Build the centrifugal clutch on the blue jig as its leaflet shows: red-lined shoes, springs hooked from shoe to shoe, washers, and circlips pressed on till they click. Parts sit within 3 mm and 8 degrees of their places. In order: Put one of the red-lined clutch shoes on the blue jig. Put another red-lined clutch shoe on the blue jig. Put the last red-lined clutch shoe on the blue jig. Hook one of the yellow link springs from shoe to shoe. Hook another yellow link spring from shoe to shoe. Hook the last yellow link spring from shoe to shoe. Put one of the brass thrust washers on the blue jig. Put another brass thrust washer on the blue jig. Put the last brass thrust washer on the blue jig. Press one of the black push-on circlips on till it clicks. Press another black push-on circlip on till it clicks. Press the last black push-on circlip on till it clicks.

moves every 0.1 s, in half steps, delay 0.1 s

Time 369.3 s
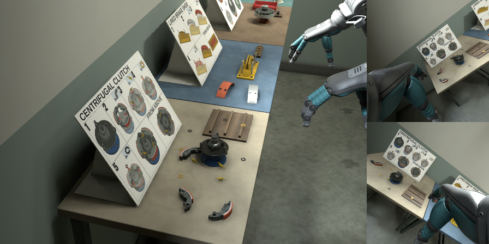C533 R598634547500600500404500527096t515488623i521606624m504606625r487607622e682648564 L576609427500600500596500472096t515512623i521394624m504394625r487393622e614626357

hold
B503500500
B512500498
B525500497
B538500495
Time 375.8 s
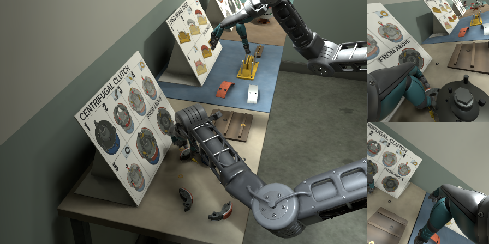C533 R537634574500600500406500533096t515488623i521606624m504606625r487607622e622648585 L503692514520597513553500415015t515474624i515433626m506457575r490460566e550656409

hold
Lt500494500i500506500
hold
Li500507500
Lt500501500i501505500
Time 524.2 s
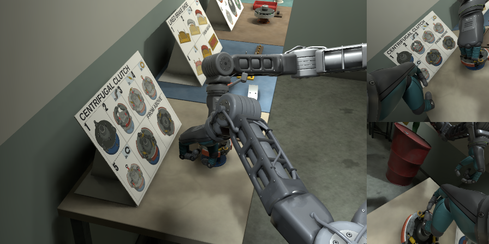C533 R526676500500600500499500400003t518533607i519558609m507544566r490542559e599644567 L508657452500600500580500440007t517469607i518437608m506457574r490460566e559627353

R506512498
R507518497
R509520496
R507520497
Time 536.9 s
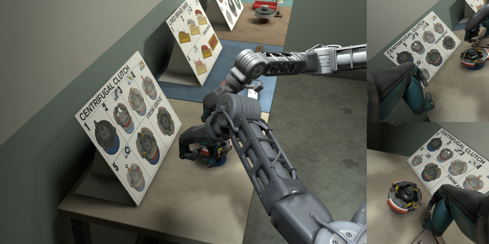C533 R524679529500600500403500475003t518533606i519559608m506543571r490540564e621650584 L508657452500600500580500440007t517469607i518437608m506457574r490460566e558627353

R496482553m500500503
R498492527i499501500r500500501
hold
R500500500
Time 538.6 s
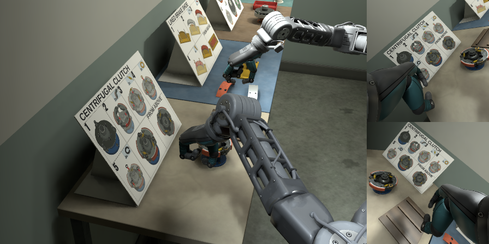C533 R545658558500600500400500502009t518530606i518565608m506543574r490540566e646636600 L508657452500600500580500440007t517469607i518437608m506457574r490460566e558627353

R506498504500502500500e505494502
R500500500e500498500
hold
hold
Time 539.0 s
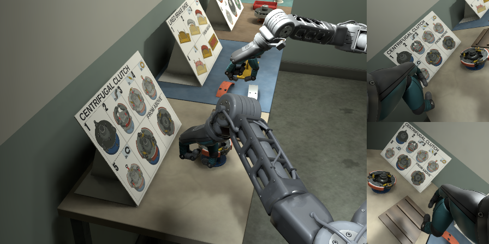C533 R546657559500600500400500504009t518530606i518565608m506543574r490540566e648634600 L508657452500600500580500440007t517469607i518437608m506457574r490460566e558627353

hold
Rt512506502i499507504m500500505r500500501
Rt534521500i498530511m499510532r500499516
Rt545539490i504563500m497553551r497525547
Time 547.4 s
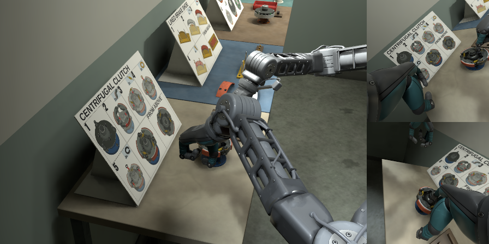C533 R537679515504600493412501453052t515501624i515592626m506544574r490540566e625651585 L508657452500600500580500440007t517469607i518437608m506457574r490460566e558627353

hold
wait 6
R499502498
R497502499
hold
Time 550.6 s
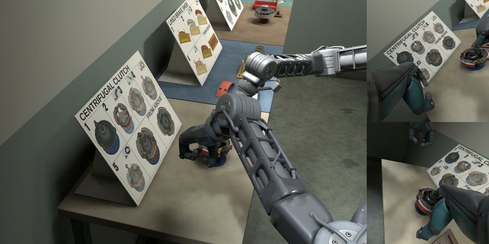C533 R537680515503600492412499453052t515501624i515593625m506544574r490540566e626652585 L508657452500600500580500440007t517469607i518437608m506457574r490460566e558627353

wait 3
Ri500499500
hold
hold
R503506501i500498499
R505506502
hold
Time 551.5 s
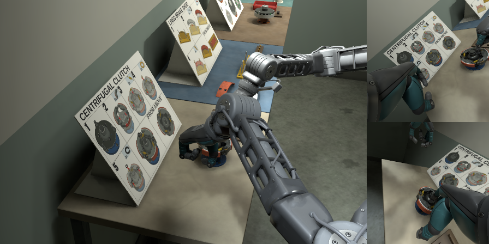C533 R537680515503600492412499453052t515501624i515594625m506544574r490540566e626652586 L508657452500600500580500440007t517469607i518437608m506457574r490460566e558627353

hold
Ri500496501
Ri500495501
hold
Ri501494501
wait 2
Ri500494501
R505504502
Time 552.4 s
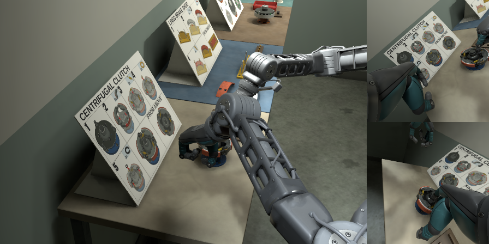C533 R537680515503600492412499453052t515501624i515593625m506544574r490540566e626652586 L508657452500600500580500440007t517469607i518437608m506457574r490460566e558627353

hold
Ri500497501
hold
Ri500499501
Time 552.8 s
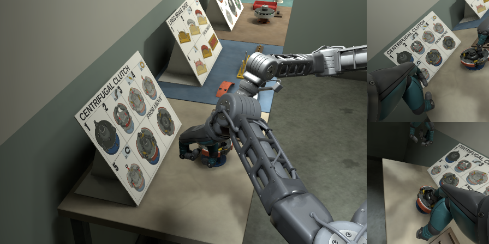C533 R538680516504600493412500453051t515501624i515590626m506544574r490540566e627652586 L508657452500600500580500440007t517469607i518437608m506457574r490460566e558627353

hold
hold
Ri501500499
hold
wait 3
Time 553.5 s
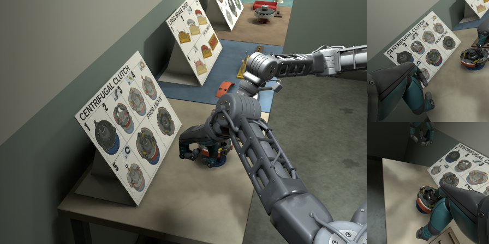C533 R538681516504600493412501453051t515501624i515591625m506544574r490540566e626652586 L508657452500600500580500440007t517469607i518437608m506457574r490460566e558627353

R497500499i501500500
R497500497i500501500
R497500497
hold
hold
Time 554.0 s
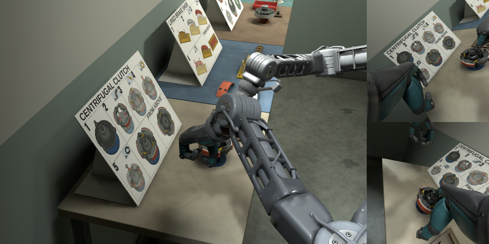C533 R537680515504600493412500453051t515501624i515592625m506544574r490540566e626652585 L508657452500600500580500440007t517469607i518437608m506457574r490460566e558627353

Ri500501500
R500500500
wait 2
R500496500i500501500
R502494499500502500500
R504492498500508496500
R503492497501516493500
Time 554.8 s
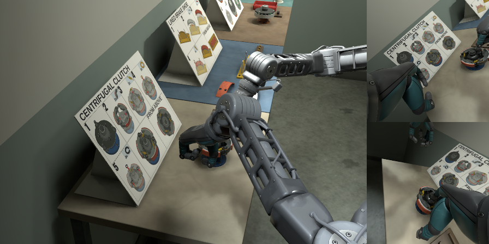C533 R537680515505600493411501454052t515501624i515593625m506544574r490540566e626651586 L508657452500600500580500440007t517469607i518437608m506457574r490460566e558627353

R503492492502526488500
R502494488501532487500
R501494487503534486500
R500494489503534486500
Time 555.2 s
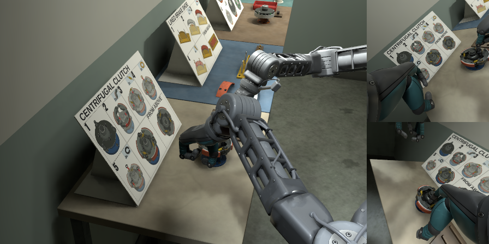C533 R538678514511599492405509471052t515501624i515593625m506544574r490540566e623651584 L508657452500600500580500440007t517469607i518437608m506457574r490460566e558627353

R500494489502534484500
R500496489502534484500
R497496488502532484500
R497496488502532484500
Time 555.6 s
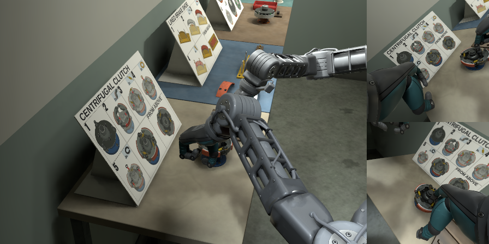C533 R539677511520597490402520495052t515501624i515593625m506544574r490540566e617651580 L508657452500600500580500440007t517469607i518437608m506457574r490460566e558627353

R495494489503534486500
R496494491503532486500
R496500495502524488500
R497504497501514493500
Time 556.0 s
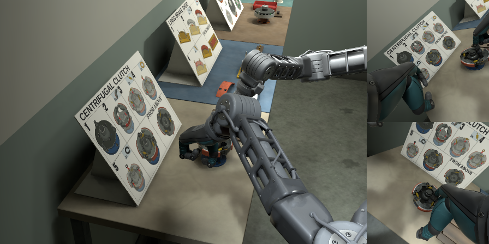C533 R538676509527595486406530518052t515501624i515593625m506544574r490540566e610651574 L508657452500600500580500440007t517469607i518437608m506457574r490460566e558627353

hold
R500500500500502500500
hold
hold
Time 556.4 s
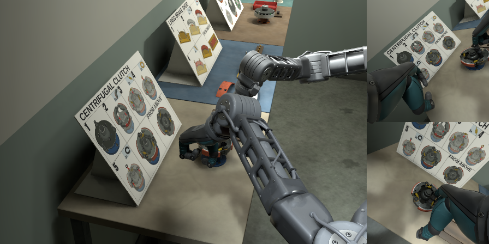C533 R538676509529595485408531522052t515501624i515593625m506544574r490540566e609651573 L508657452500600500580500440007t517469607i518437608m506457574r490460566e558627353

hold
R500502500
hold
R500504500
R500504500
hold
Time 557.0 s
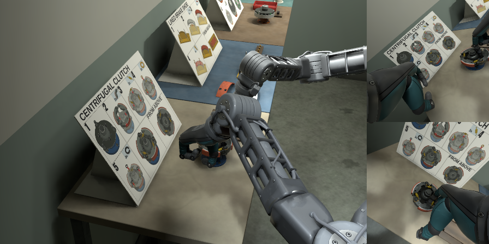C533 R538677509528595485408531522052t515501624i515593625m506544574r490540566e609651573 L508657452500600500580500440007t517469607i518437608m506457574r490460566e558627353

hold
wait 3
R497500499
hold
R496498502
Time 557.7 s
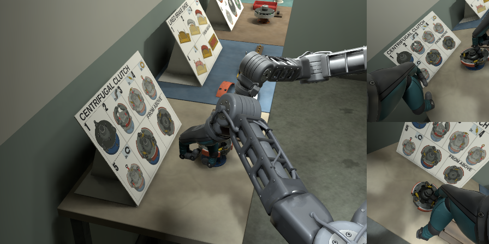C533 R538677509528595485408531522052t515501624i515593625m506544574r490540566e609651573 L508657452500600500580500440007t517469607i518437608m506457574r490460566e558627353

R496498502
R496498502
hold
R498498501
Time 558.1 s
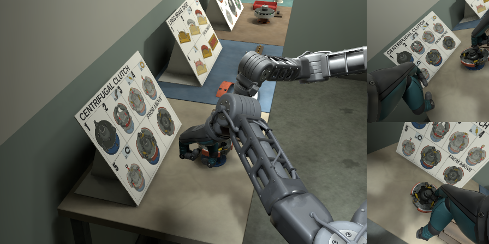C533 R537677509528595485408531522052t515501624i515593625m506544574r490540566e609651572 L508657452500600500580500440007t517469607i518437608m506457574r490460566e558627353

R496498502
R496498502
R496498502
R496498502
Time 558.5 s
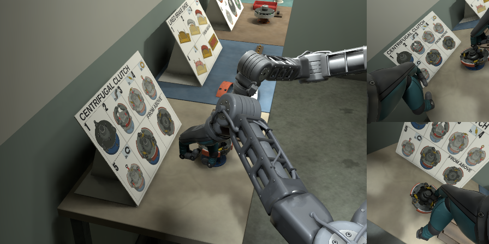C533 R536677509528595485408531522052t515501624i515593625m506544574r490540566e608651572 L508657452500600500580500440007t517469607i518437608m506457574r490460566e558627353

hold
R498498501
R498498501
hold
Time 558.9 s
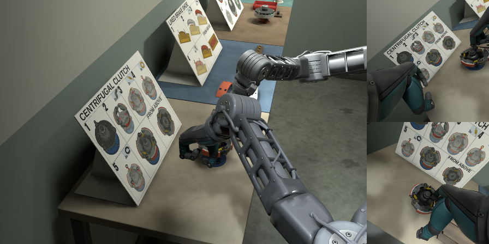C533 R536676509528595485408531522052t515501624i515593625m506544574r490540566e608651572 L508657452500600500580500440007t517469607i518437608m506457574r490460566e558627353

R497500499
hold
hold
hold
R504500498
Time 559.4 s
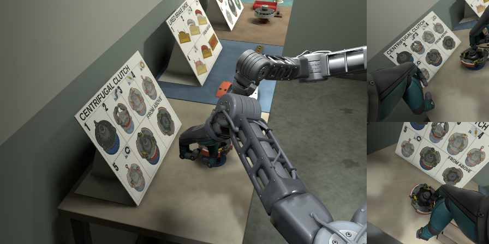C533 R536676509528595485408531522052t515501624i515592625m506544574r490540566e608651572 L508657452500600500580500440007t517469607i518437608m506457574r490460566e558627353

R506498500500496500500
R508500503502486504500
R507500508500476506500e515492520
R506502510499470507500
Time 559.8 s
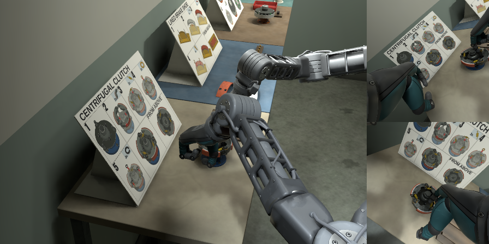C533 R537676510528595487406530516052t515501624i515593625m506544574r490540566e609651573 L508657452500600500580500440007t517469607i518437608m506457574r490460566e558627353

R506502509499468507500
R506504509500468506500
R505502507500468506500
R502502510499468509500
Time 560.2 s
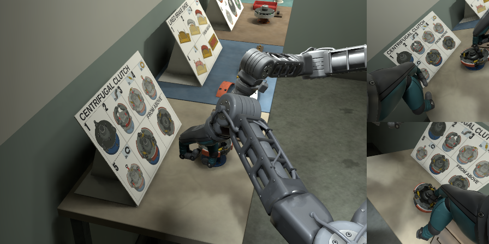C533 R538677512526596493403525494052t515501624i515593625m506544574r490540566e612650577 L508657452500600500580500440007t517469607i518437608m506457574r490460566e558627353

R502502510499470507500
R503502507500482504500
hold
R499500498500498500500
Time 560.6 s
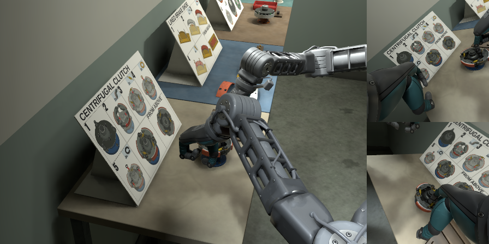C533 R538677514522597497405521478052t515501624i515593625m506544574r490540566e615649580 L508657452500600500580500440007t517469607i518437608m506457574r490460566e558627353

hold
R500500500
hold
hold
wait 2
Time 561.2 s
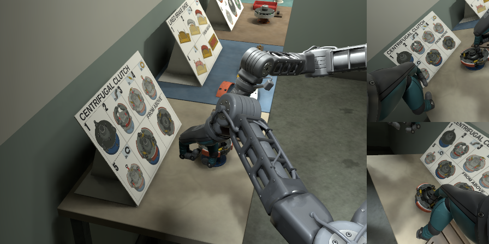C533 R538677513522597497405521477052t515501624i515593625m506544574r490540566e615650580 L508657452500600500580500440007t517469607i518437608m506457574r490460566e558627353

Lt501503504i499496506
Lt501514514i497483516
Lt502530517i497468516
Lt500534512i499465508
Lt497528503
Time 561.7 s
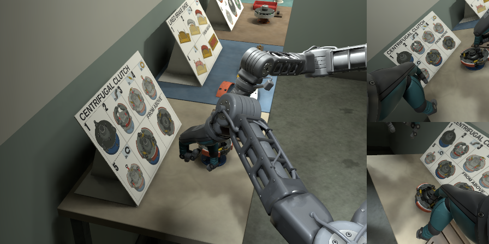C533 R538677513522597497405521477052t515501624i515593625m506544574r490540566e615650580 L508657452500600500580500440041t519490623i515411625m506457574r490460566e558627353

Li500489499
Lt497507498i500497499
Lt499502499
R500500500499498503500 L500500504500502500500t499492501i500505502
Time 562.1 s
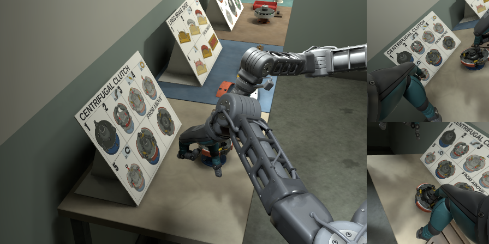C533 R538677513522597497405521477052t515501624i515593625m506544574r490540566e615650580 L508657452500600500580500440070t515512623i515396624m506457574r490460566e558627353

R502504504498490512500 L504502520499512498500t500490502i500511501
R503506507497482520500 L508506540500526494500t500491501i500504500
R505508511497476525500 L512510566500542489500t500494500i500503499
R505510511496474528500 L513512585501554487500t500496500i500502500
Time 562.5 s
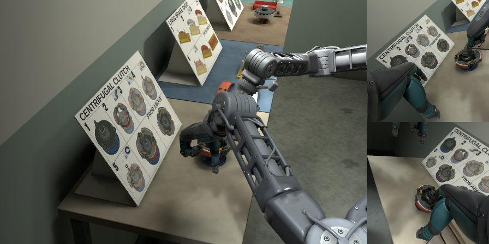C533 R538678514513599497406512469052t515501624i515593625m506544574r490540566e619650582 L509658457503600499572497431056t515502625i515405626m506457574r490460566e556628356

R502510510496474528500 L514514598500562485500i500505501
R500510511494476528500 L516516604502566484500t500494501i500508501m500500497r500500498
R499508509494476528500 L517516605506568483500t500497500i500501500m501500500r500500501
R500510511496474528500 L519516605508566482500t500495500i500503500m500500498r500500498
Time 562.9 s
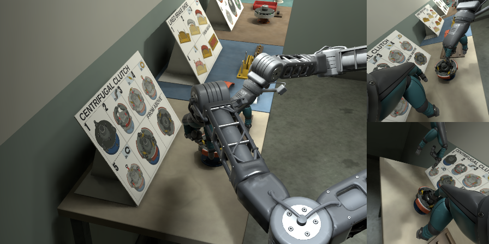C533 R537680516494600495413492452052t515501624i515593625m506544574r490540566e629652587 L512661477513599497534492406048t515497625i515411626m506456573r490460565e547632372

R499510509496474528500 L517516601508564482500t500503499i500497499m500500502r500500501
R497510510495476526500 L516518597508560484500r500500501
R498506505496486517500 L513526579510550487500
L510534556509536490500
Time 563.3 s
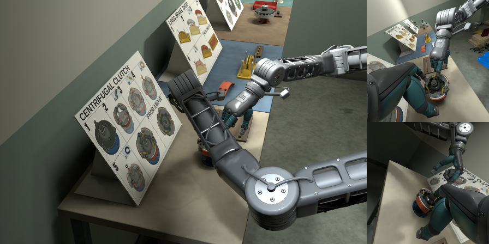C533 R537682518477597490425476438052t515501624i515593625m506544574r490540566e637653590 L516664498524597494489497401050t515498624i515409625m506457574r490460566e541636398

L506540530504520494500i500499500
L503540514501510497500e504508520
L500540504
L498534501
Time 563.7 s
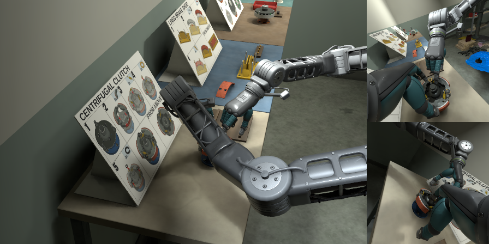C533 R536682518476596489426474438052t515501624i515593625m506544574r490540566e638653590 L518672504527596493475500403051t515499624i515408625m506457574r490460566e542639409

L499522498
hold
hold
hold
hold
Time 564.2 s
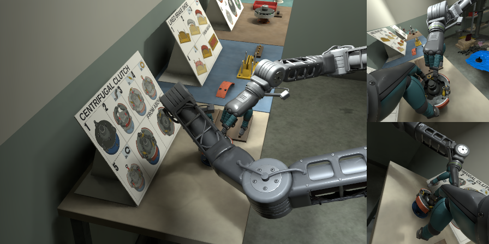C533 R536682518476596489426474438052t515501624i515593625m506544574r490540566e638653590 L517676504527596493475500403051t515499624i515408625m506457574r490460566e542640409

R501502502 L501504497
R501504502 L501506497
R501506502 L500508496
R499506503 L501508497
R499506503 L501510497
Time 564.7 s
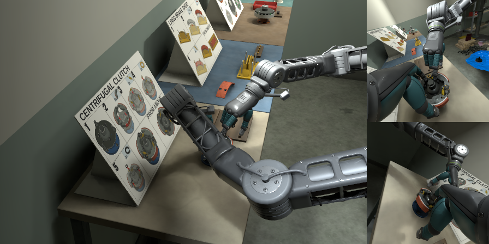C533 R537682518476596489426475438052t515501624i515593625m506544574r490540566e639653590 L518677504527596493475500403051t515499624i515408625m506457574r490460566e543641409

R500504500 L500508500
L500506500
R500500500500498500500
hold
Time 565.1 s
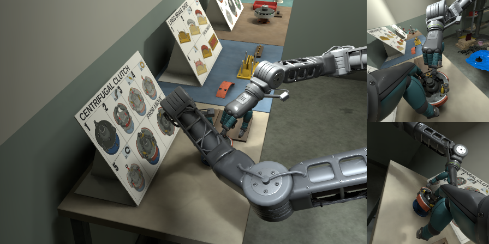C533 R537683518476596489426475438052t515501624i515593625m506544574r490540566e639653590 L518679503527596493475500403051t515499624i515408625m506457574r490460566e543642409

hold
hold
R500502500 L500502500
R500504500 L502504499
R500504500 L502506499
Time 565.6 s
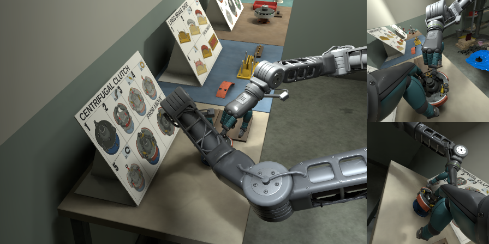C533 R536683518476596489426475437052t515501624i515593625m506544574r490540566e639653590 L518679503527596493475500403051t515499624i515408625m506457574r490460566e543642408

R500504500 L502506499
R500504500 L500506500
R500504500 L500506500
R500504500 L500506500
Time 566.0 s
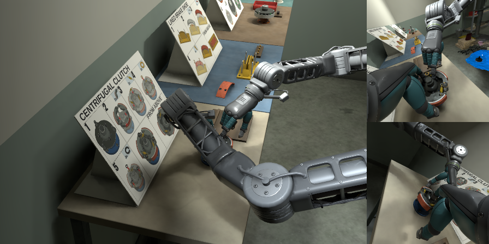C533 R537684518476596489426475437052t515501624i515593625m506544574r490540566e639653590 L518680503527596493475500403051t515499624i515408625m506457574r490460566e543642408

R500504500 L500506500
hold
R500502500
hold
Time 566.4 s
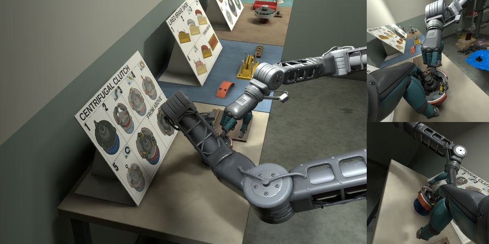C533 R536685518476596489426475437052t515501624i515593625m506544574r490540566e639653590 L518681503527596493475500403051t515499624i515408625m506457574r490460566e543643408

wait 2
R498500501
L502500499
hold
R499498503 L502500499
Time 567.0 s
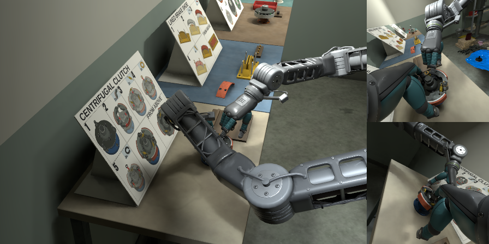C533 R536685518476596489426475437052t515501624i515593625m506544574r490540566e639654590 L518681503527596493475500403051t515499624i515408625m506457574r490460566e543643408

L502500499
R496500502 L502500499
R498500501i500499500
L502498499
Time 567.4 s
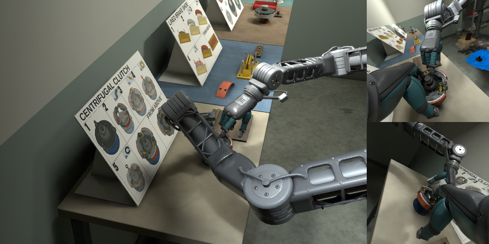C533 R536685519476596489426475437052t515501624i515593625m506544574r490540566e639653590 L518681503527596493476500403051t515499624i515407625m506457574r490460566e543643408

hold
hold
hold
Li500501500
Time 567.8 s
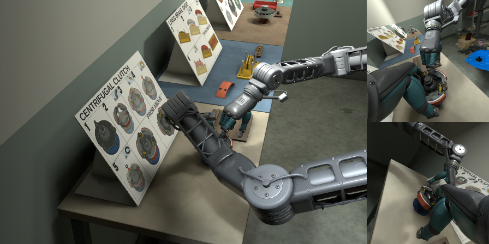C533 R536685519476596489426475437052t515501624i515592625m506544574r490540566e639653590 L518681503527596493476500403051t515499624i515407625m506457574r490460566e543643408

hold
hold
L500498500
R499500498
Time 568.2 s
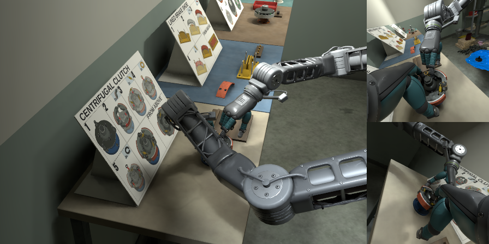C533 R536685519476596489426475437052t515501624i515592625m506544574r490540566e639653590 L518681503527596493475500403051t515499624i515408625m506457574r490460566e543643408

L500496500
hold
R500498500
L500498500i500501501
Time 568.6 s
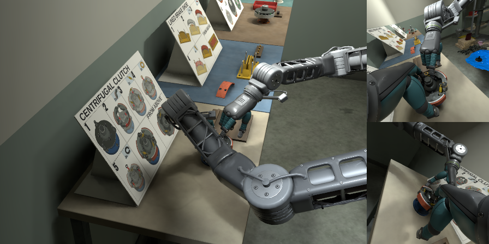C533 R536685519476596489426475437052t515501624i515592625m506544574r490540566e639654590 L518680503527596493475500403051t515499624i515408625m506457574r490460566e543643408

R500496500
L499496498
hold
hold
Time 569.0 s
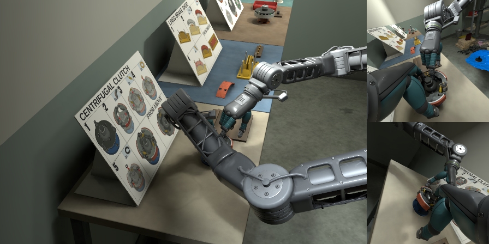C533 R536684519476596489426475437052t515501624i515592625m506544574r490540566e639653590 L518680503527596493475500403051t515499624i515408626m506457574r490460566e543643408

hold
Li501501499
hold
hold
Li500501500
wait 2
R500494500 L500494500
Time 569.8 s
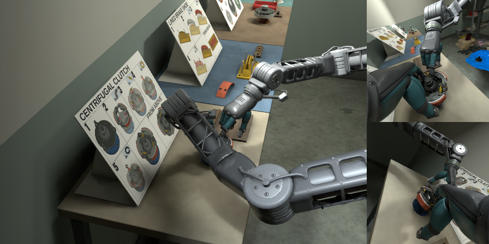C533 R536684519476596489426475437052t515501624i515592625m506544574r490540566e639653590 L518680503527596493475500403051t515499624i515407625m506457574r490460566e543643408

R500488500 L500488500
R500482500 L499484503
R500484500 L499484503
R500484500 L501484502i500499500
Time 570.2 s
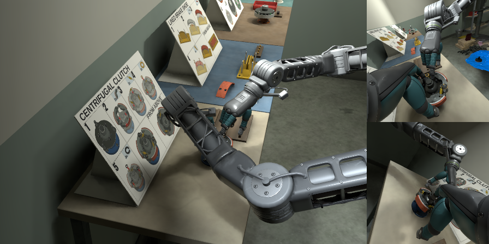C533 R536682518476596489426474437052t515501624i515592625m506544574r490540566e638653590 L518677503527596493475500403051t515499624i515408625m506457574r490460566e543642408

R500486500 L500484500
R500484500 L500484500
R500484500 L498484501
R501484502 L498484501
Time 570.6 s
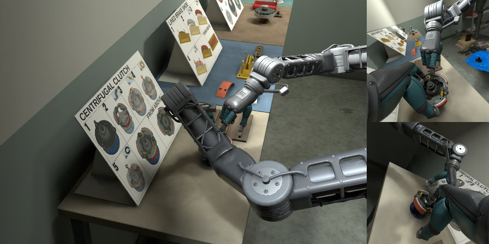C533 R536679519476596489426475437052t515501624i515592625m506544574r490540566e638652591 L518674503527596493475500403051t515499624i515408625m506457574r490460566e542641408

R502486499 L500486500
R502492499 L500492500
hold
hold
